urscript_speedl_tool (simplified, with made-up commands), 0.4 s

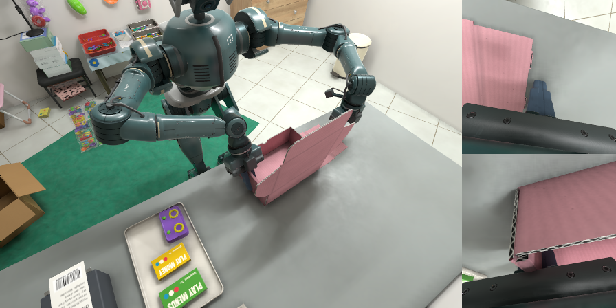R 54 639 364, 27 88 -40, 83 0 56, 9. L 395 649 600, -1 100 0, 85 1 52, 0. Base. Camera 661, -1 79 61, 100 2 0

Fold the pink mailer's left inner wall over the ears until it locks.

right: speedl(in_tool([0.000, 0.000, 0.000, 0.00, 0.00, 0.00]), a=5)
right: rq_move(255)
left: speedl(in_tool([-0.001, -0.032, 0.007, 0.00, 0.00, 0.00]), a=5)
left: rq_move(255)
set_base([0.000, 0.000, 0.002])
